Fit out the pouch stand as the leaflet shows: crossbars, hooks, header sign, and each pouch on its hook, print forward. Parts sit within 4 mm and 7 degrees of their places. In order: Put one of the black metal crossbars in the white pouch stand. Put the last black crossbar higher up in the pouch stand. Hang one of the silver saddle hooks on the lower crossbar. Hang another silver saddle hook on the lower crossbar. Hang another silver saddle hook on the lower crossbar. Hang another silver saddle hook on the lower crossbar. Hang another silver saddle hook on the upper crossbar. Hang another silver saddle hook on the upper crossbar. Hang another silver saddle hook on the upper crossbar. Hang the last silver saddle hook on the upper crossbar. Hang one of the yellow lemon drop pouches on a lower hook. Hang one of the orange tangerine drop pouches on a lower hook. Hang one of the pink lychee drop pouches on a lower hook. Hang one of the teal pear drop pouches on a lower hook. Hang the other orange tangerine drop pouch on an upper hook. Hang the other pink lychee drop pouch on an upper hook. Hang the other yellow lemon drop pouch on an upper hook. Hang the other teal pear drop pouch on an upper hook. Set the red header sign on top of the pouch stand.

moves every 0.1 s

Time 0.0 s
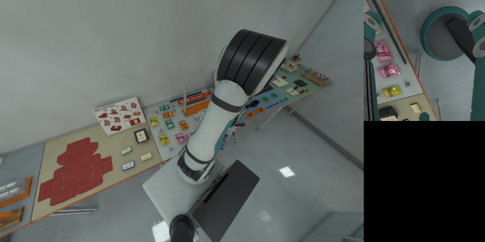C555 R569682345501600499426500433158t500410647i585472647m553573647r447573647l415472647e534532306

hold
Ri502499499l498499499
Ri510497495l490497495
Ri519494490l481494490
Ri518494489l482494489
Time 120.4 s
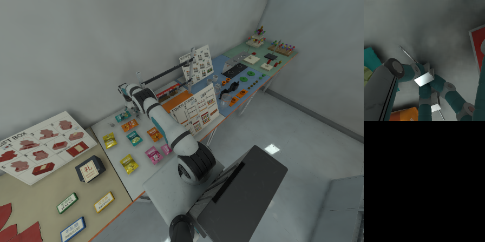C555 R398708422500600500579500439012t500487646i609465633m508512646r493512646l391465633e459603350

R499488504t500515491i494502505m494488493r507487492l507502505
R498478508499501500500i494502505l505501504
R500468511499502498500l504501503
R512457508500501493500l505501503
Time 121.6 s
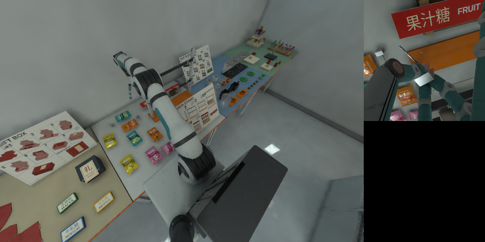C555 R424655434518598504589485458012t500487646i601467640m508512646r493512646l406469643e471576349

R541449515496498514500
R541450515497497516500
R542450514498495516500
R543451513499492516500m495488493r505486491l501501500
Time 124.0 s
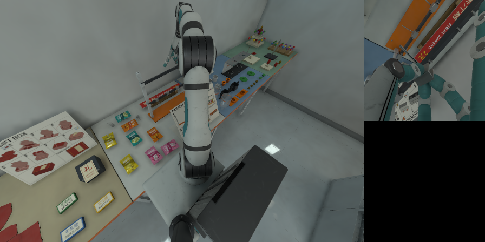C555 R494605445484598513458481589011t500486646i598468641m508512645r492511645l411471644e511544335

R502512510505477495500
R497513510503487497500
R495509507
R497504502
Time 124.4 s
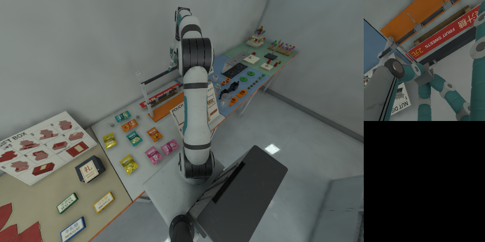C555 R494610449486598515434480572011t500486646i598468641m508512646r492511646l411471644e511547339

hold
hold
hold
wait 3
R499498498
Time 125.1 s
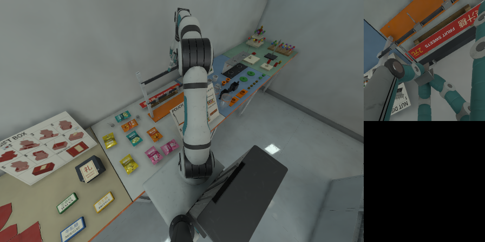C555 R494611450486598515434480573011t500486646i598468641m508512646r492511646l411471644e511547339

hold
hold
hold
R500500499501499500500t499514492m500490496r502487494
R500503499502498500500t499512493m501492497r501489495
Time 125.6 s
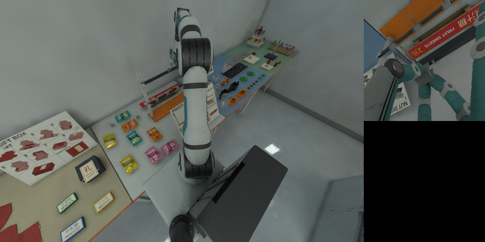C555 R494611450486598515434479572012t500486646i598468641m508512646r492511646l411471644e511547338

R500504499502498500500t500510494m502493498r500490496
R500505499503499499500t500509495m502494498r499491496
R500504500502499499500t500509495m503495499r499492497
R499504500t500508495r499493497
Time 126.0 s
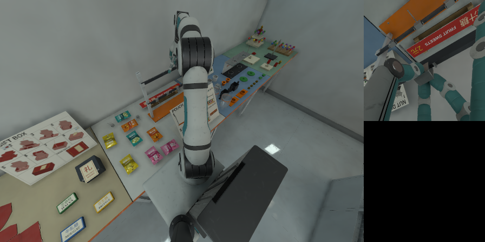C555 R493613450487597518432478570013t500485646i598468641m509512646r492511646l411471644e510546337

R498503501m503496499
R498501501t500508496r499494498
R498500501
R498500501
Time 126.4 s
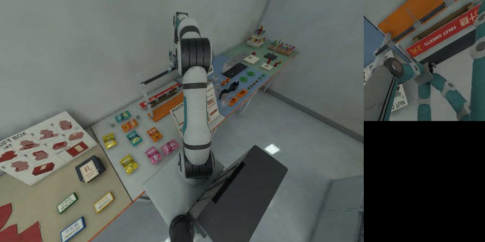C555 R492614451487597518432478570013t500485646i598468641m510512646r492511646l411471644e510547338

R498499501
R498499502m501496499
R498501501
R499503500m499496498
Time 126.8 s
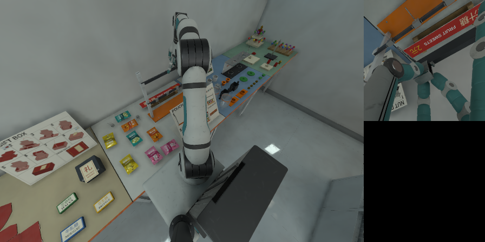C555 R492615452487598518432478570015t500485646i598468641m511512647r491511646l411471645e510547340

R500505499r501494497
R500505499
R500505499
R500505499
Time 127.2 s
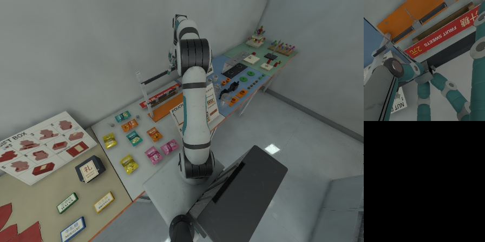C555 R492617452487598518432478570015t500485646i598468641m511512647r491511647l411471644e510547340

R500506499
R501506499t500507496m498496498
R501504499
hold
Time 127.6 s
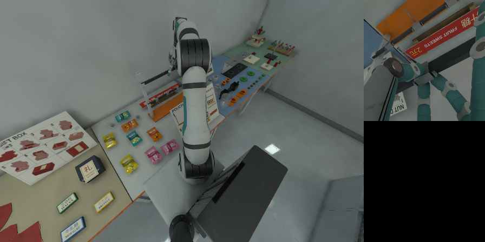C555 R492619452487597518432478570014t500486646i598468641m511513647r491512647l411471644e510547340

hold
Rt500504498m499498498r501497498
Rt500501500i501500500m500499500r500499500
Rt500499500m501500500r499500500
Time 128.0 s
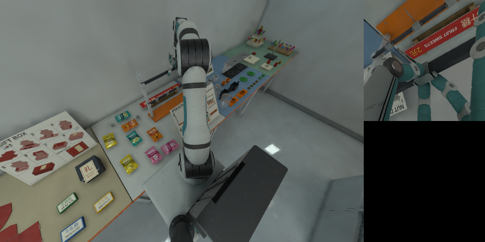C555 R492619452487597518432478570015t500486646i598468641m510513647r491512647l411471644e510547340

R500501499m501500500r499500500
Rt500499500m501501500r499501500
Rt500499500i499500501r499501500
Rt500496500i500500501m502503500r497503500l498500499
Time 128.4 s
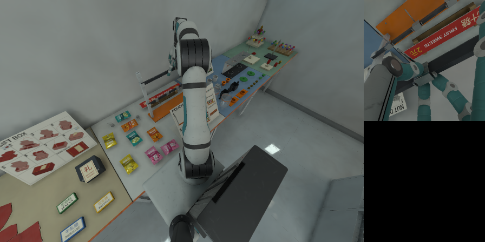C555 R492619452487597518432478570018t500484646i598468641m511514647r490514647l411471644e510547340

Rt500495501i501500500m502502500r498502500
Rt500495501
Rt500495501
R501497498
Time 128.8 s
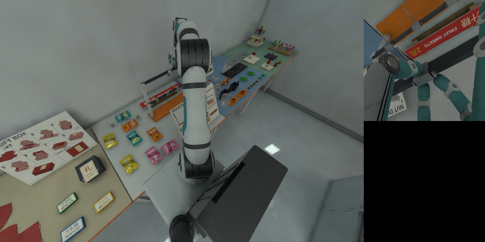C555 R492620452487597518432478570023t500482645i599468641m513516647r488515647l409471644e510547339

R502493497
R500485495t500497502
R493476492499500500500t500501501i502499499r500501500l497499499
R478475490497501499500i507497494m499500500l490496495
